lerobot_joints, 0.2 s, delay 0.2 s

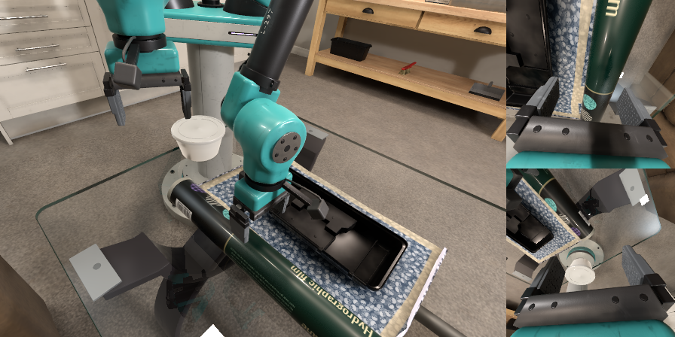R joints -22 60 108 -45 27 43, 588 0 295, 0 0 -100, 36 -93 0, 94. L joints 3 73 94 -61 23 102, 655 194 119, -1 0 -100, 73 -69 -1, 94. Camera 975 165 502, -77 2 -63, -3 100 7
{"right_j1.pos": -21.6, "right_j2.pos": 59.8, "right_j3.pos": 108.1, "right_j4.pos": -44.8, "right_j5.pos": 26.9, "right_j6.pos": 43.0, "right_grip.pos": 100, "left_j1.pos": 3.3, "left_j2.pos": 73.0, "left_j3.pos": 94.4, "left_j4.pos": -60.6, "left_j5.pos": 23.2, "left_j6.pos": 101.7, "left_grip.pos": 100}

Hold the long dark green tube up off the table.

{"right_j1.pos": -21.6, "right_j2.pos": 59.7, "right_j3.pos": 108.1, "right_j4.pos": -44.7, "right_j5.pos": 26.9, "right_j6.pos": 42.9, "right_grip.pos": 100, "left_j1.pos": 1.8, "left_j2.pos": 76.2, "left_j3.pos": 90.9, "left_j4.pos": -58.9, "left_j5.pos": 23.7, "left_j6.pos": 103.4, "left_grip.pos": 100}
